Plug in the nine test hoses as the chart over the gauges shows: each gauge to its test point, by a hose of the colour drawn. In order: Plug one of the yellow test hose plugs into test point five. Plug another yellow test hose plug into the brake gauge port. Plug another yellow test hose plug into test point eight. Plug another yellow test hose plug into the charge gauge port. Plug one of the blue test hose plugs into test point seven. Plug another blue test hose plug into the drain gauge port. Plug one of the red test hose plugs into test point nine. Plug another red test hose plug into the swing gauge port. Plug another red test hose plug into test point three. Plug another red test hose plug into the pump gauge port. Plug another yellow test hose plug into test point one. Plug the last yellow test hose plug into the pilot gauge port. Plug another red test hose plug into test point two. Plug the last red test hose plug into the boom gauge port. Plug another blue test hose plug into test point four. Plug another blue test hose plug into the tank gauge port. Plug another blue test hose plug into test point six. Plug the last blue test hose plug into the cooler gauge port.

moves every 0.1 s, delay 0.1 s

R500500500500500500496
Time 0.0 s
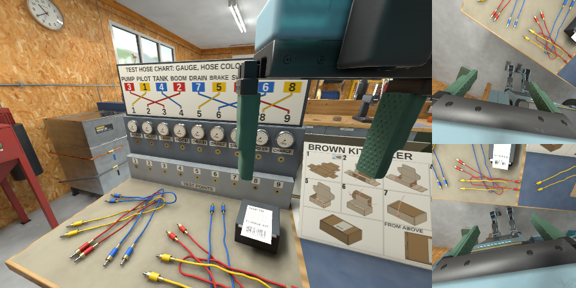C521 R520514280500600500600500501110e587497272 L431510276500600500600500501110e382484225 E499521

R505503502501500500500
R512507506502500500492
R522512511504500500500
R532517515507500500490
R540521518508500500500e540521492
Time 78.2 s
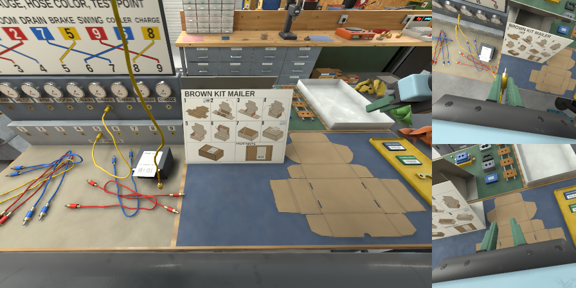C547 R609556341501582558600500499027e640544247 L473491322500597524600500500013e415480280 E500547

hold
hold
hold
hold
hold
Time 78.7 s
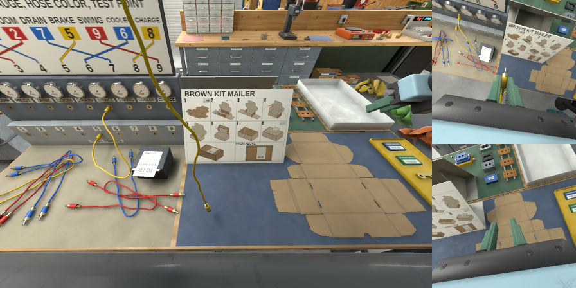C547 R609556341501582558600500499027e640544247 L473491322500597524600500500013e415480280 E500547

hold
hold
hold
hold
hold
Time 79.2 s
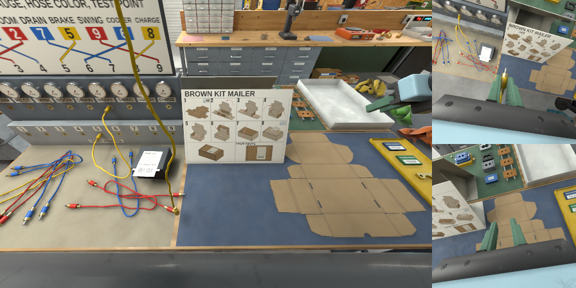C547 R609556341501582558600500499027e640544247 L473491322500597524600500500013e415480280 E500547

hold
hold
hold
hold
hold
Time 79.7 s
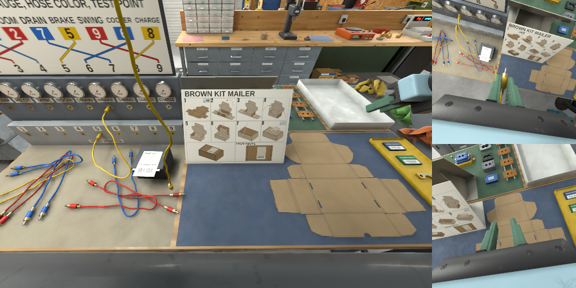C547 R609556341501582558600500499027e640544247 L473491322500597524600500500013e415480280 E500547

hold
hold
hold
hold
hold
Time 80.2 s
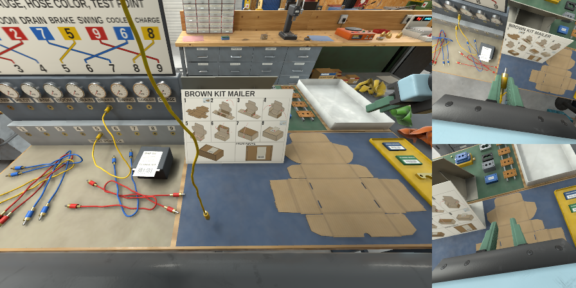C547 R609556341501582558600500499027e640544247 L473491322500597524600500500013e415480280 E500547

hold
hold
hold
hold
hold
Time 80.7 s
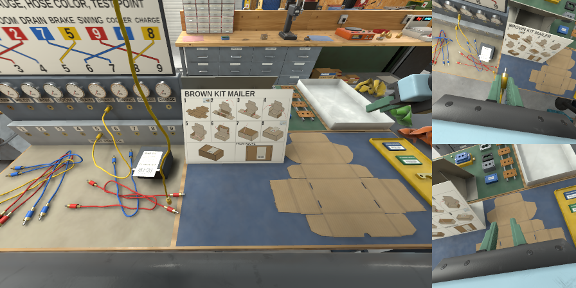C547 R609556341501582558600500499027e640544247 L473491322500597524600500500013e415480280 E500547

hold
hold
hold
hold
hold
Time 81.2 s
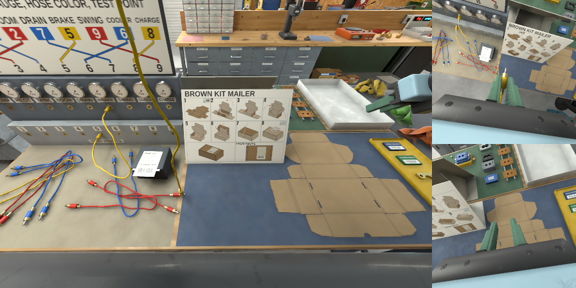C547 R609556341501582558600500499027e640544247 L473491322500597524600500500013e415480280 E500547

hold
hold
hold
hold
hold
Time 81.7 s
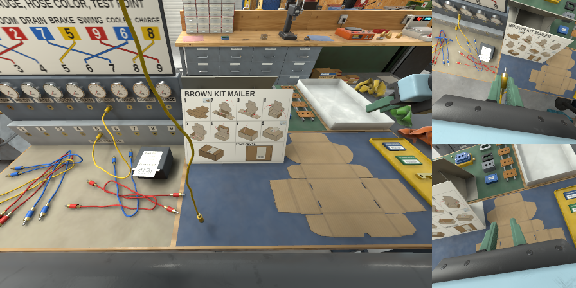C547 R609556341501582558600500499027e640544247 L473491322500597524600500500013e415480280 E500547

hold
hold
hold
hold
hold
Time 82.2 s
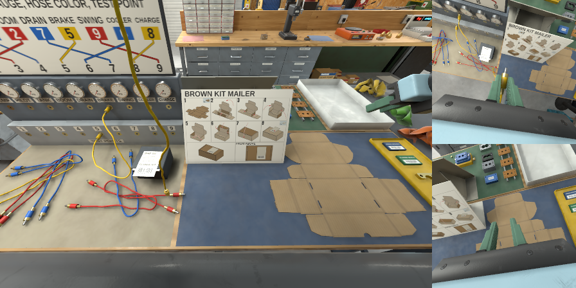C547 R609556341501582558600500499027e640544247 L473491322500597524600500500013e415480280 E500547

hold
hold
hold
hold
hold
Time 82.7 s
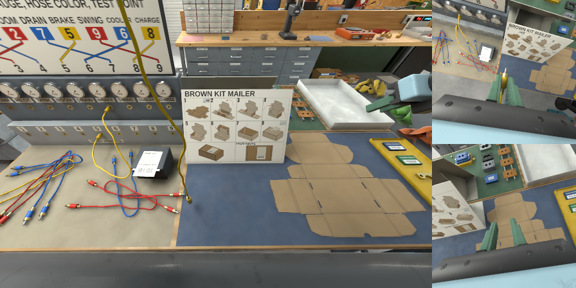C547 R609556341501582558600500499027e640544247 L473491322500597524600500500013e415480280 E500547

hold
hold
hold
hold
hold
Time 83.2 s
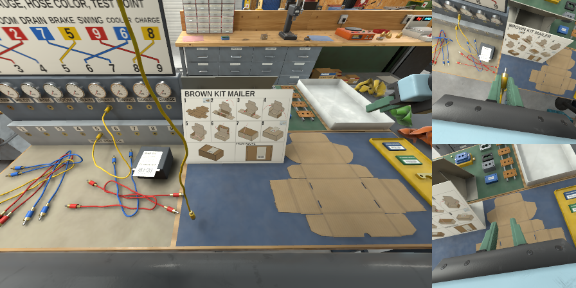C547 R609556341501582558600500499027e640544247 L473491322500597524600500500013e415480280 E500547

hold
hold
hold
hold
hold
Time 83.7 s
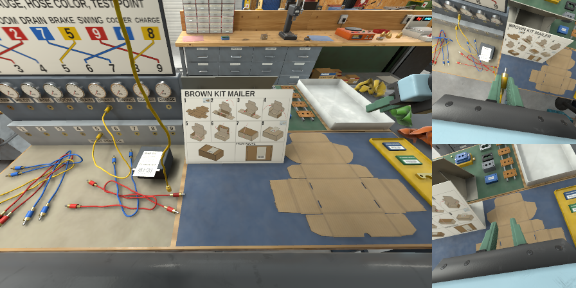C547 R609556341501582558600500499027e640544247 L473491322500597524600500500013e415480280 E500547

hold
hold
hold
hold
hold
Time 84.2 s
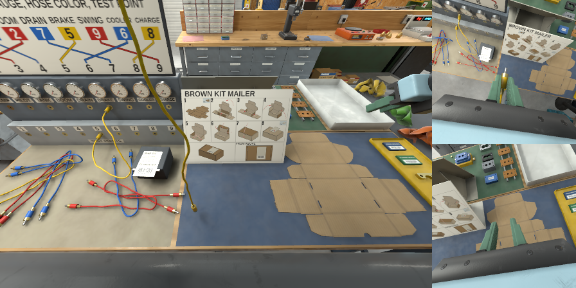C547 R609556341501582558600500499027e640544247 L473491322500597524600500500013e415480280 E500547

hold
hold
hold
hold
hold
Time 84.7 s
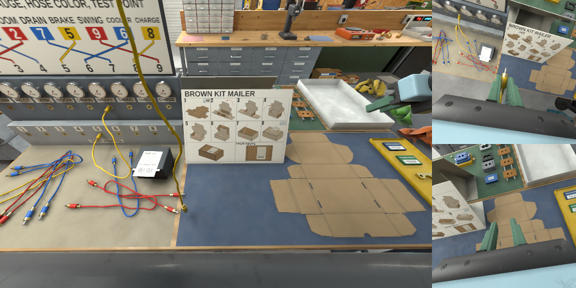C547 R609556341501582558600500499027e640544247 L473491322500597524600500500013e415480280 E500547

hold
hold
hold
hold
hold
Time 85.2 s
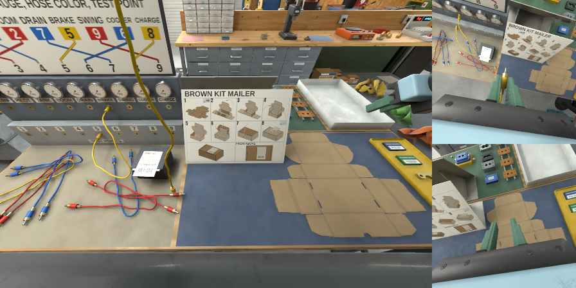C547 R609556341501582558600500499027e640544247 L473491322500597524600500500013e415480280 E500547

hold
hold
hold
hold
hold
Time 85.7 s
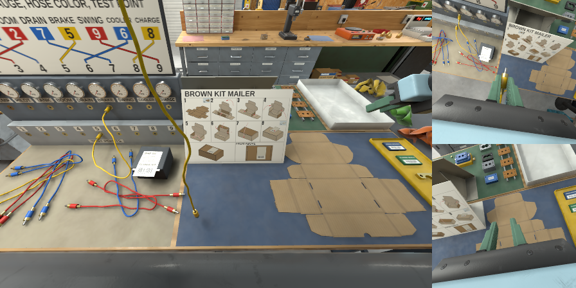C547 R609556341501582558600500499027e640544247 L473491322500597524600500500013e415480280 E500547

hold
hold
B500497500
B500493500
B500488500
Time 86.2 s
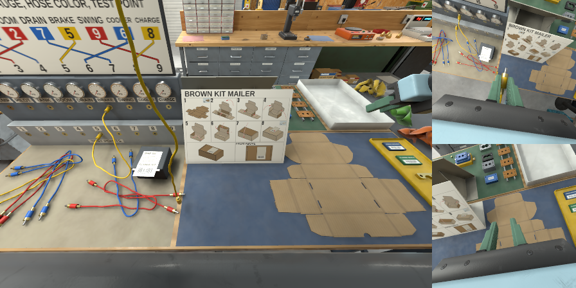C547 R609556341501582558600500499027e640544247 L473491322500597524600500500013e416480280 E500547

B500482500
B501477500
B501474500
B500471500
B500468500
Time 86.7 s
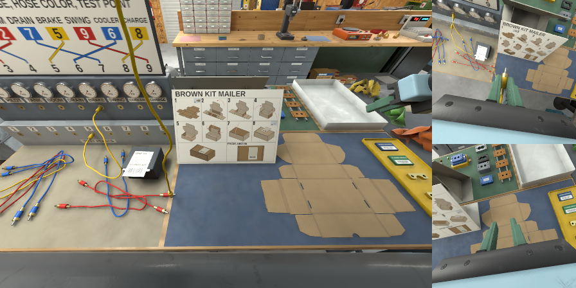C547 R609556341501582558600500499027e640544247 L473491322500597524600500500013e415480280 E500547

L501499499 B501465500
B501464501
B500464501
B500464500
B501465500
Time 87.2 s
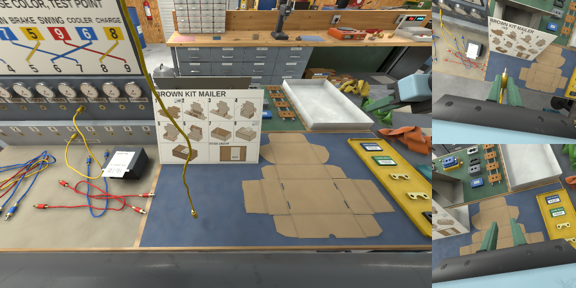C547 R609557341501582557600500499027e640544247 L473491322500597524600500500013e415480279 E500547

B501466500
B500469500
B500472500
B500476500
B500480500
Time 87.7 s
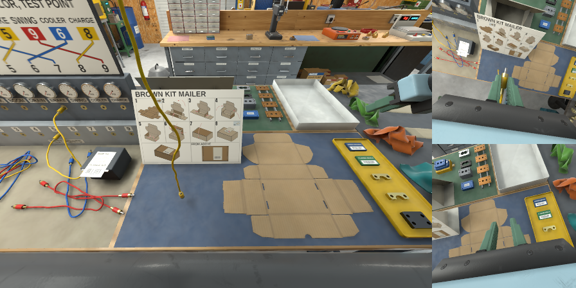C547 R609557341501582557600500499027e639544247 L473491322500597524600500500013e415480279 E500547

B501484500
B501489500
B500494500
hold
hold
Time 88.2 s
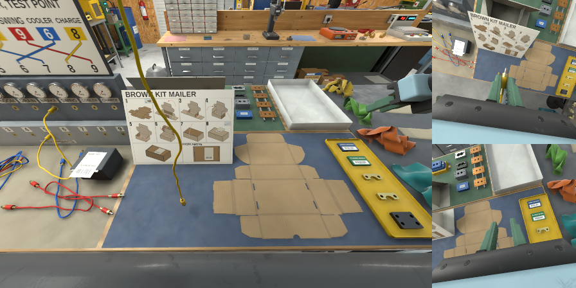C547 R609557341501582557600500499027e639544247 L473491322500597524600500500013e415480279 E500547

hold
hold
hold
hold
hold
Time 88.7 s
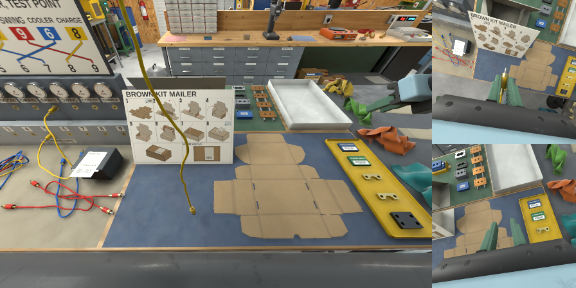C547 R609557341501582558600500499027e640544247 L473491322500597524600500500013e415480279 E500547

hold
hold
hold
hold
hold
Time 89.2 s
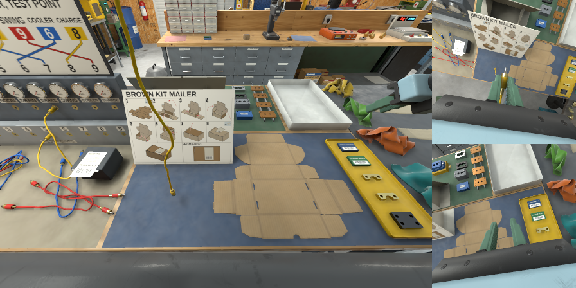C547 R609556341501582558600500499027e640544247 L473491322500597524600500500013e415480280 E500547

L504508503
L510517506
L515524510
L517525511
L511520507500501500500
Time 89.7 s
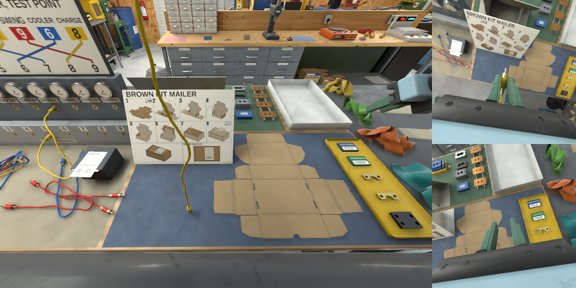C547 R609556341501582558600500499027e640544247 L477497324500597524600500500013e417482282 E500547

L502512504
L491505506502500500500
L481500509503500500500
L475498512504500500500
L472497514505500500500
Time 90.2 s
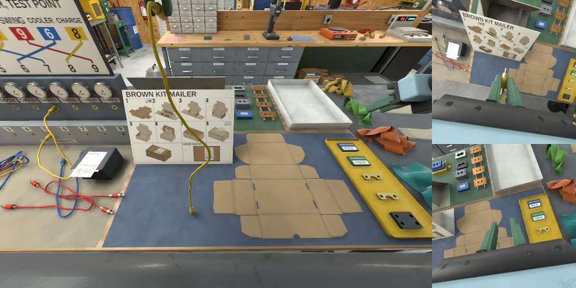C547 R609556341501582558600500499027e640544247 L476503329500596527600500500013e414485285 E500547

L471497515506500500500e478503493
L470497515506500500500
L470497514505500500500
L470498515505500500500
L470500515505500501500
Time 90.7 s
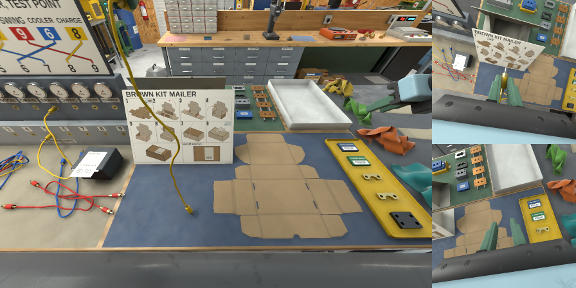C547 R609556341501582558600500499027e640544247 L460502337500593536600500500013e402488282 E500547

L468504515505500501500
L466512515
L465520515502500500500
L466527514e473519493
L467532512e475520494
